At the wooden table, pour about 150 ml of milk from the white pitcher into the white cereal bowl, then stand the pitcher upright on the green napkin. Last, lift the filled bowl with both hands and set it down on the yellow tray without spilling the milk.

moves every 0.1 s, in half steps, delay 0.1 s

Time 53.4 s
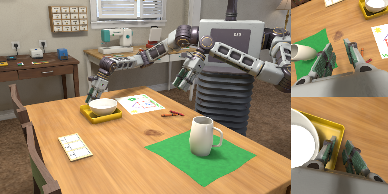C520 R423628588460588475448500585030e498586689 L541587542447579468449500586036e662574532

R505446509500500503540
R509432516498500504540
R513422526497500506540
R515416537495500507534
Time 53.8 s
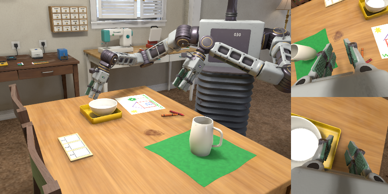C520 R424615591458587474447500585056e498585691 L541587542447579468449500586036e662574532

R517420542494500508500e524500526
R515426540495500510500
R513442532497500508500
R509460522
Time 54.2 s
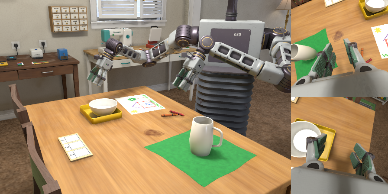C520 R427599599452583471447500585080e504586696 L541587542447579468449500586036e662574532

R505476514499502501500
R503488506
hold
hold
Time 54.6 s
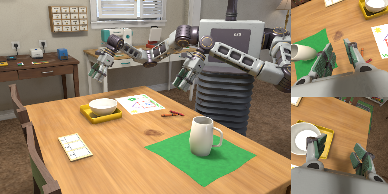C520 R428595601451582470448500585080e506586697 L541587542447579468449500586036e662574532

hold
hold
hold
hold
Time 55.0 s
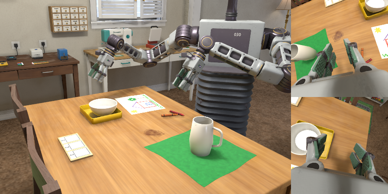C520 R428595601451582470448500585080e505586697 L541587542447579468449500586036e662574532

hold
hold
hold
hold
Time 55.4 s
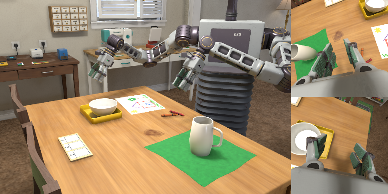C520 R428595601451582470448500585080e505586697 L541587542447579468449500586036e662574532

hold
hold
hold
hold
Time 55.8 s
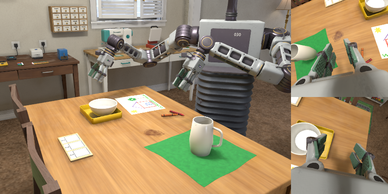C520 R428595601451582470448500585080e505586697 L541587542447579468449500586036e662574532

hold
hold
hold
hold
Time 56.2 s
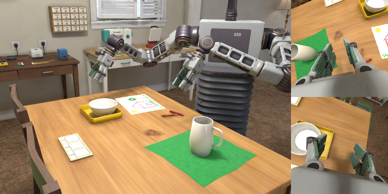C520 R428595601451582470448500585080e505586697 L541587542447579468449500586036e662574532

done
